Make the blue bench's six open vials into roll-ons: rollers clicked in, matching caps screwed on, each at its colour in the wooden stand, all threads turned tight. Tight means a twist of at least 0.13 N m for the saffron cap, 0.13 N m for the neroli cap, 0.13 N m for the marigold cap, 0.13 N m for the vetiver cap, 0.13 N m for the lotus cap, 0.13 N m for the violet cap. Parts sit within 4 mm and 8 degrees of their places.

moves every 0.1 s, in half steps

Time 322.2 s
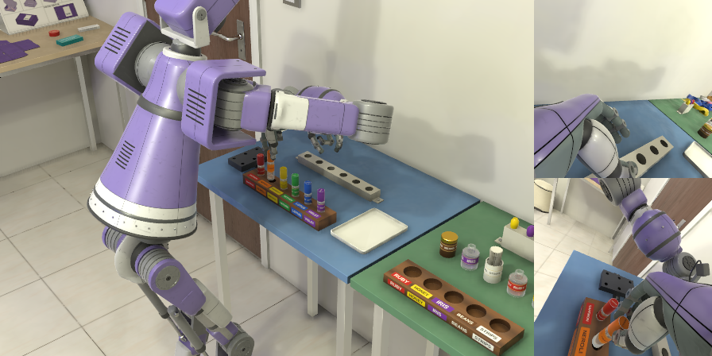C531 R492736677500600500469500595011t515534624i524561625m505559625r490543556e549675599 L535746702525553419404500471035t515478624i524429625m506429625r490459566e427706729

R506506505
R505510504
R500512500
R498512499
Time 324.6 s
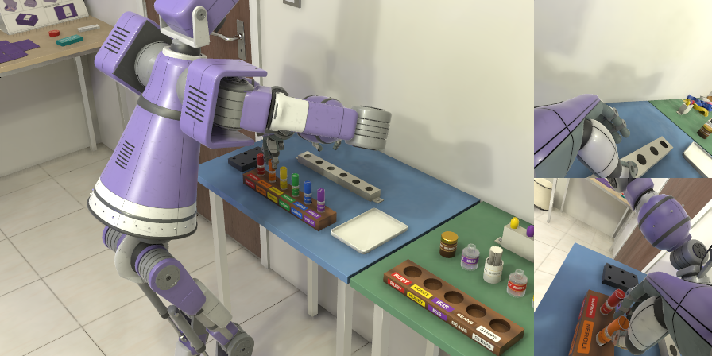C531 R493744678500600500469500595012t515533624i525562625m506559625r490543556e548679599 L533744703525553419404500471035t515478624i524429625m506429625r490459566e426705730

Rt500498500i499502500m500502500 L489476517
R500496500t500498500i499502500m500503500 L488474518
R500484500t500495500i500505500m500507500r500500501 L487476515
R500470500t500494500i500506500m500507500r500498505 L487476515
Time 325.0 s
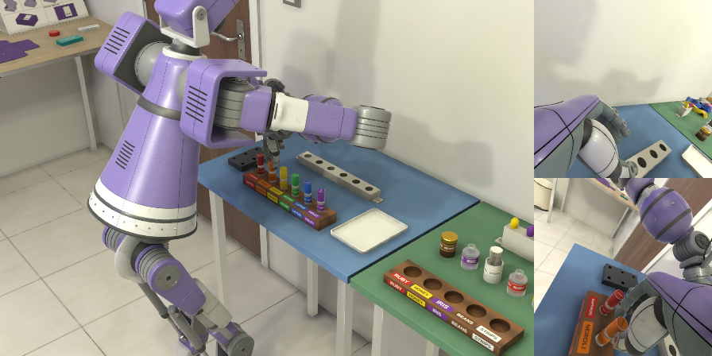C531 R493743678500600500469500595019t515530624i524566626m506563625r490543556e548678599 L531739707525553419404500470035t515478624i524429625m506429625r490459566e423702732

R501454498i500503500r500499505 L486476514
R505446494r500499505 L487476515
R513446485500498500500r500499505 L487476515
R520452475r500499505 L487476515
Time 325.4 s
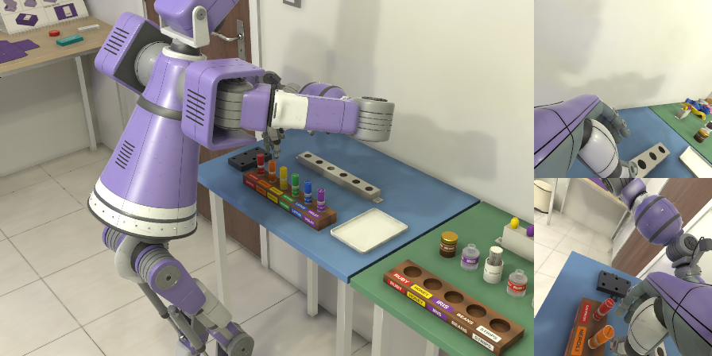C531 R494732676500600500468500595028t515526624i524569626m506568625r490541562e550672596 L528734710525553419404500470035t515478624i524429625m506429625r490459566e420700734

R527458467r500499504 L486476517
R529464464 L487476515
R527472467e499468450 L490480512
R517480476e498476465 L494486508
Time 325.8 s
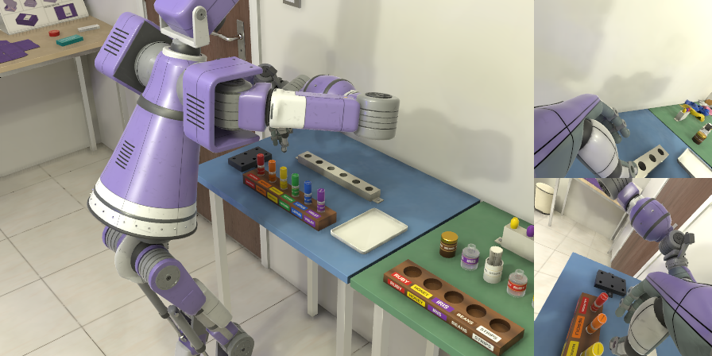C531 R500725669500600500468500595028t515525624i524569626m506568625r490540566e550665586 L526729713525553419404500470035t515478624i524429625m506429625r490459566e417697736

R510490488e500486482 L496494505
hold
hold
hold
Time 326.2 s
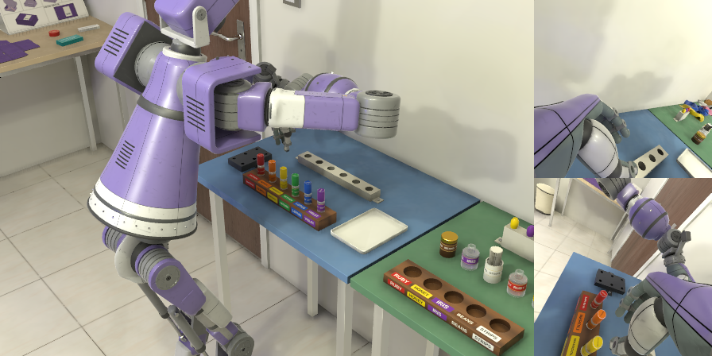C531 R501724668500600500468500595028t515525624i524569626m506568625r490540566e550663584 L525729713525553419404500471035t515478624i524429625m506429625r490459566e416697736

hold
L500500500
hold
hold
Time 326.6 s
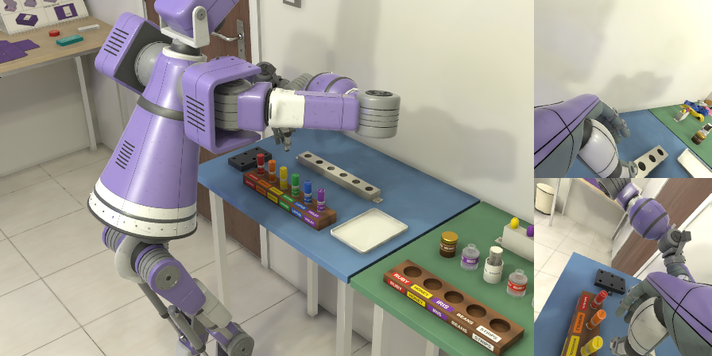C531 R501723668500600500468500595028t515525624i524569626m506568625r490540566e550663584 L525729714525553419404500471035t515478624i524429625m506429625r490459566e416697736

hold
hold
hold
hold
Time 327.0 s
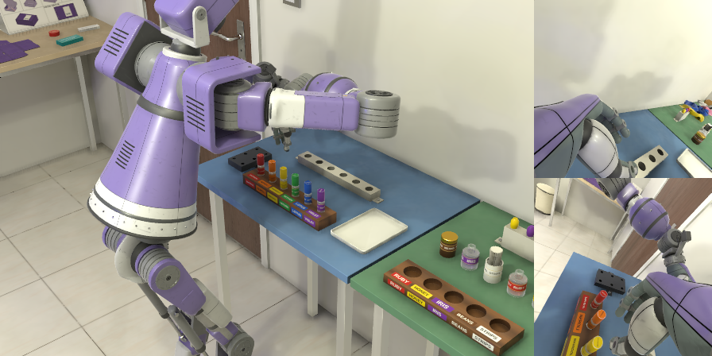C531 R501724668500600500468500595028t515525624i524569626m506568625r490540566e550663584 L525729713525553419404500471035t515478624i524429625m506429625r490459566e416697736

done
